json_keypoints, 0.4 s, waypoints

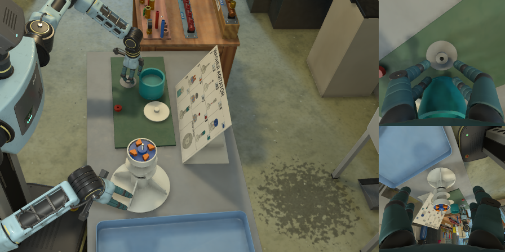R 408 -234 341, 11 41 -91, -97 26 0, 112, tips 19 -66 131, 19 66 131, -19 66 131, -19 -66 131. L 342 506 60, 0 0 -100, 29 96 0, 42, tips 18 29 131, 19 -29 131, -19 -29 131, -19 29 131. Base. Camera 589 -855 1516, 2 62 -79, 99 12 12
{"right": {"points": [395.1, -282.7, 449.8, 472.0, -251.1, 341.0, 344.9, -216.7, 340.9], "thumb": [18.6, -65.9, 131.2], "index": [18.6, 65.7, 131.2], "middle": [-18.6, 65.7, 131.2], "ring": [-18.6, -65.7, 131.2]}, "left": {"points": [342.2, 505.7, 180.1, 350.4, 535.6, 60.1, 332.8, 476.6, 60.0], "thumb": [18.4, 28.9, 131.2], "index": [18.6, -28.8, 131.1], "middle": [-18.6, -28.6, 131.0], "ring": [-18.6, 28.9, 131.3]}, "base": [0.0, 0.0, 0.000]}

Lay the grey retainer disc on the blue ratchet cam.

{"right": {"points": [395.2, -282.6, 449.8, 472.1, -251.0, 341.0, 344.9, -216.6, 341.0]}, "left": {"points": [342.1, 505.9, 147.4, 350.3, 535.9, 27.5, 332.7, 476.6, 27.3], "thumb": [18.4, 29.1, 131.2], "index": [18.6, -28.3, 131.0], "middle": [-18.6, -28.9, 131.0], "ring": [-18.6, 29.2, 131.3]}, "base": [0.0, -0.1, 0.000]}
